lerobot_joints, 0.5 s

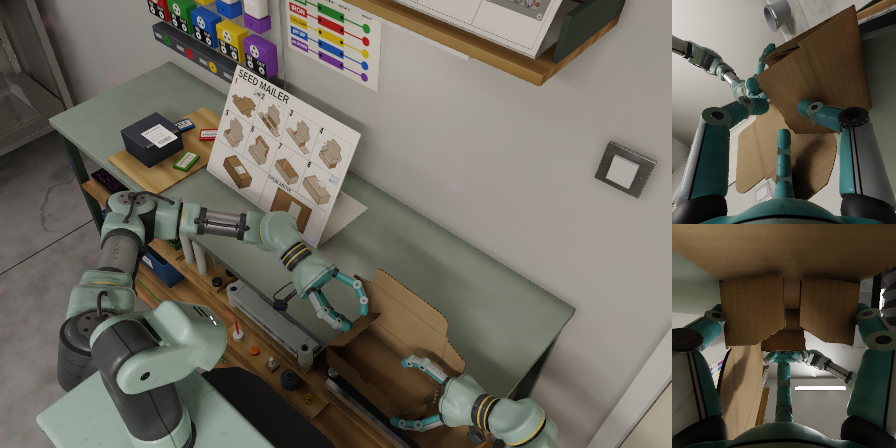R joints 58 48 -78 99 -65 49 35, 466 -61 62, -1 90 -44, -87 21 45, 114, tips 0 -69 146, 67 44 145, -39 22 146. L joints 68 54 -87 99 -48 52 81, 465 103 107, -3 -93 -38, 1 38 -93, 39, tips 0 26 145, 24 -14 146, -25 -14 146. Torso joints 330. Base. Camera -66 -347 1106, 51 47 -72, 68 -73 0
{"right_j1.pos": 58.2, "right_j2.pos": 47.7, "right_j3.pos": -78.0, "right_j4.pos": 99.0, "right_j5.pos": -65.3, "right_j6.pos": 48.8, "right_j7.pos": 34.7, "right_grip.pos": 80, "right_thumb_x.pos": 0.0, "right_thumb_y.pos": -69.4, "right_thumb_z.pos": 146.5, "right_index_x.pos": 67.0, "right_index_y.pos": 44.5, "right_index_z.pos": 144.9, "right_middle_x.pos": -39.2, "right_middle_y.pos": 22.4, "right_middle_z.pos": 146.4, "left_j1.pos": 67.9, "left_j2.pos": 54.3, "left_j3.pos": -87.0, "left_j4.pos": 99.2, "left_j5.pos": -47.8, "left_j6.pos": 51.7, "left_j7.pos": 80.6, "left_grip.pos": 28, "left_thumb_x.pos": 0.0, "left_thumb_y.pos": 26.1, "left_thumb_z.pos": 145.3, "left_index_x.pos": 24.4, "left_index_y.pos": -14.0, "left_index_z.pos": 145.7, "left_middle_x.pos": -24.7, "left_middle_y.pos": -14.3, "left_middle_z.pos": 146.0, "t1.pos": 330.5, "forward.pos": 0.0, "left.pos": 0.0, "turn_left.pos": 0.0}

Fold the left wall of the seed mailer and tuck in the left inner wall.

{"right_j1.pos": 57.9, "right_j2.pos": 47.7, "right_j3.pos": -77.9, "right_j4.pos": 98.9, "right_j5.pos": -65.3, "right_j6.pos": 48.7, "right_j7.pos": 34.2, "right_grip.pos": 86, "right_thumb_x.pos": 0.0, "right_thumb_y.pos": -76.8, "right_thumb_z.pos": 146.3, "right_index_x.pos": 74.3, "right_index_y.pos": 47.2, "right_index_z.pos": 143.2, "right_middle_x.pos": -43.2, "right_middle_y.pos": 24.9, "right_middle_z.pos": 146.1, "left_j1.pos": 77.8, "left_j2.pos": 52.9, "left_j3.pos": -98.5, "left_j4.pos": 101.5, "left_j5.pos": -62.9, "left_j6.pos": 48.6, "left_j7.pos": 96.3, "left_grip.pos": 21, "left_thumb_x.pos": 0.0, "left_thumb_y.pos": 25.5, "left_thumb_z.pos": 146.4, "left_index_x.pos": 21.7, "left_index_y.pos": -12.0, "left_index_z.pos": 146.5, "left_middle_x.pos": -21.1, "left_middle_y.pos": -12.1, "left_middle_z.pos": 146.6, "t1.pos": 330.4, "forward.pos": 0.0, "left.pos": 0.0, "turn_left.pos": 0.0}
